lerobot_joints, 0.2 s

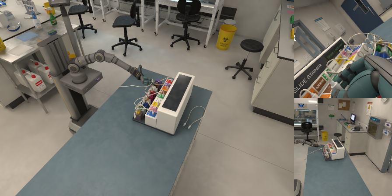R joints -31 62 -12 61 72 -50 42, 746 165 1013, 97 25 -1, 25 -97 0, 8, tips 13 28 104, 20 49 105, 5 49 105. Torso joints 525. Base. Camera 1252 -817 1977, -34 60 -72, 87 48 -1
{"j1.pos": -31.2, "j2.pos": 62.2, "j3.pos": -11.7, "j4.pos": 60.8, "j5.pos": 72.4, "j6.pos": -50.3, "j7.pos": 42.3, "grip.pos": 10, "thumb_x.pos": 12.8, "thumb_y.pos": 27.8, "thumb_z.pos": 104.0, "index_x.pos": 19.7, "index_y.pos": 49.0, "index_z.pos": 105.5, "middle_x.pos": 5.3, "middle_y.pos": 48.6, "middle_z.pos": 105.3, "t1.pos": 525.2, "forward.pos": 0.0, "left.pos": 0.0, "turn_left.pos": 0.0}

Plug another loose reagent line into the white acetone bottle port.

{"j1.pos": -30.4, "j2.pos": 67.2, "j3.pos": -12.2, "j4.pos": 55.1, "j5.pos": 70.8, "j6.pos": -49.8, "j7.pos": 42.9, "grip.pos": 0, "thumb_x.pos": 14.3, "thumb_y.pos": 43.6, "thumb_z.pos": 98.1, "index_x.pos": 18.1, "index_y.pos": 41.1, "index_z.pos": 102.8, "middle_x.pos": 5.1, "middle_y.pos": 41.0, "middle_z.pos": 101.3, "t1.pos": 525.3, "forward.pos": -0.1, "left.pos": 0.0, "turn_left.pos": 0.0}
